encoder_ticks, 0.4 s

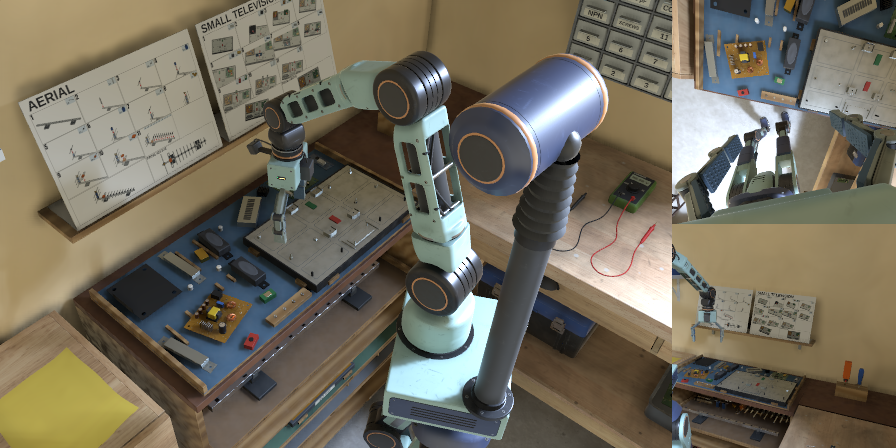R joints 23 12 -9 115 2 53 -32, 380 -206 295, 0 0 -100, 0 -100 0, 138. Torso joints 439. Base. Camera 39 853 1299, 16 -72 -68, -97 -23 1
2304,2183,1949,3361,2072,2650,1680,138,439,0,0,2048

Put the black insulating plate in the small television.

2306,2183,1949,3362,2074,2649,1678,138,439,-2,-12,2113
